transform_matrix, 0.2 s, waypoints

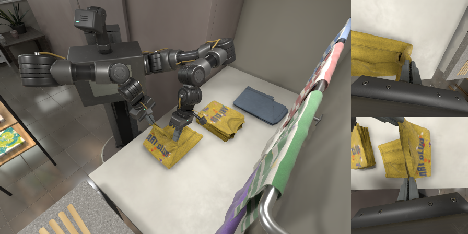R 399 152 1002, 3 35 -94, 57 -77 -27, 3. L 516 237 994, 18 -28 -94, 52 -79 34, 3. Base. Camera 995 62 1649, -66 23 -72, 29 96 4
right matrix: 0.818 0.575 0.026 0.399 0.531 -0.771 0.350 0.152 0.221 -0.273 -0.936 1.002; gripper: 0.003
left matrix: 0.837 0.516 0.184 0.516 0.547 -0.788 -0.281 0.237 0.000 0.336 -0.942 0.994; gripper: 0.003
base: 0.000 0.000 0.000

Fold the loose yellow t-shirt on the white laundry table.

right matrix: 0.820 0.571 0.034 0.386 0.527 -0.778 0.343 0.176 0.222 -0.264 -0.939 0.998; gripper: 0.000
left matrix: 0.837 0.508 0.204 0.504 0.547 -0.778 -0.309 0.261 0.002 0.370 -0.929 0.988; gripper: 0.000
base: 0.000 0.000 -0.001
